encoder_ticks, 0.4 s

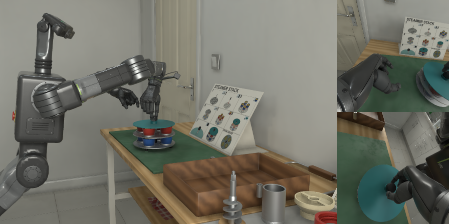R joints 115 -2 -106 58 120 -115 -168, 495 -10 147, 9 10 -99, -68 -72 -14, 15, tips 15 24 124, 16 66 125, 7 43 70, -10 41 62, -21 39 57. L joints 39 75 -20 131 66 -57 84, 465 236 161, 21 -66 -72, -95 -31 0, 33, tips 15 -14 124, 15 -80 125, 7 -43 74, -10 -40 66, -22 -39 59. Torso joints 214. Base. Camera -44 -1500 443, 37 91 -17, 93 -38 0
3360,2023,845,2710,3416,742,134,15,15,24,124,16,66,125,7,43,70,-10,41,62,-21,39,57,2492,2904,1816,3537,2804,1402,2999,33,15,-14,124,15,-80,125,7,-43,74,-10,-40,66,-22,-39,59,214,0,0,2048

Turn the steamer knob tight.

3324,2084,890,2679,3554,833,631,0,15,40,120,17,53,121,7,43,66,-10,41,58,-21,39,55,2493,2905,1816,3537,2805,1401,2999,33,15,-14,124,15,-81,125,7,-43,74,-10,-40,66,-21,-39,59,213,0,0,2048
